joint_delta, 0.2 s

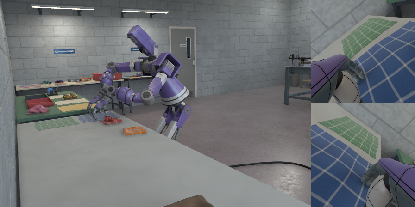R joints 120 42 -124 102 38 -50 94, 570 -176 820, 2 0 -100, 100 -7 2, 62, tips 15 8 124, 21 85 125, 4 86 125, -13 86 121. L joints 70 17 -52 91 16 -78 46, 585 31 821, 2 0 -100, -100 7 -2, 62, tips 15 -8 125, 21 -85 126, 4 -85 125, -12 -86 122. Torso joints 412. Base. Camera 1116 1916 1257, -47 -86 -18, -87 48 -5

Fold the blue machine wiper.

R497500500499497500502501t500500500i500500500m500500500r500500500 L498500499498498503501501t500500500i500500500m500500500r500500500 B500500500
